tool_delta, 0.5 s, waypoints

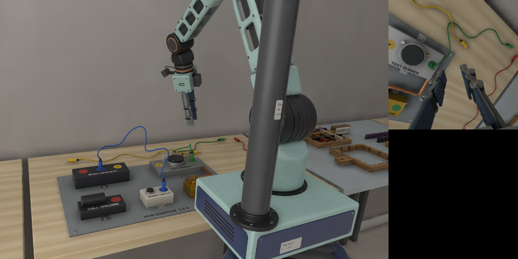R 10 341 1173, 18 96 23, 25 -28 93, 32. Base. Camera 524, 2 31 95, 100 -6 0

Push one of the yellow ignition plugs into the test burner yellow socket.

R544540551494449443500 B500500500
